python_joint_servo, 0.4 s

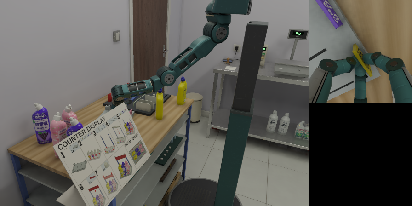R joints -42 44 38 -39 -86 -89, 500 285 51, -6 -4 -100, -68 73 1, 0, tips 0 -7 151, 11 6 152, -6 3 152. Torso joints 788. Base. Camera -140 1268 718, 37 -84 -41, -91 -41 2
arm.servo_j([-0.731, 0.771, 0.665, -0.689, -1.504, -1.545])
arm.gripper.move(0.000)
arm.move_thumb(0.000, -0.007, 0.151)
arm.move_index(0.011, 0.006, 0.152)
arm.move_middle(-0.006, 0.003, 0.152)
torso.move(0.788)
base.move(0.000, 0.000, 0.000)

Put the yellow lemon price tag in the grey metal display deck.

arm.servo_j([-0.731, 0.770, 0.665, -0.688, -1.504, -1.545])
arm.move_thumb(0.000, -0.015, 0.151)
arm.move_index(0.011, 0.006, 0.150)
arm.move_middle(-0.011, 0.006, 0.151)
